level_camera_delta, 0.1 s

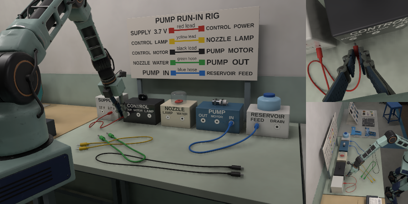R -163 354 1212, 19 91 37, 90 -1 -44, 12. Base. Camera 416, -2 25 97, 100 6 0

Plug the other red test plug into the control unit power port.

R504499508501500500488 B500500500
